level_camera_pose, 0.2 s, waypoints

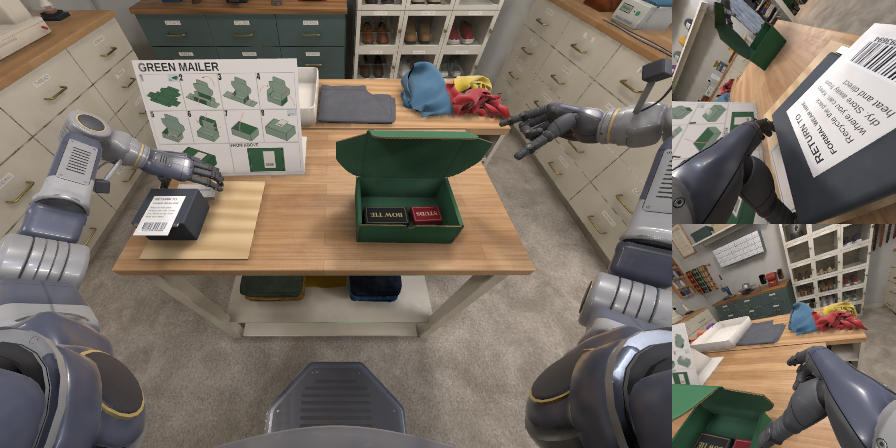R 384 335 473, -78 62 8, 12 3 99, 72, tips 15 -12 123, 15 106 124, 6 44 74, -10 41 66, -22 39 59. L -395 513 485, 0 97 22, -100 1 -7, 96, tips 15 29 113, 21 -122 114, 4 -122 115, -12 -123 111, -28 -117 92. Base. Head 0 54. Camera 543, 0 81 58, 100 0 0
R596584368422562508512503599072t500500500i500500500m500500500r500500500l500500500 L401628371500597522400501493096t500500500i500500500m500500500r500500500l500500500 B500500500 E500500

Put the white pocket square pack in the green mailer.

R596584368422562508512502599071t500501500 L401630371m500499500l500499499 E499500
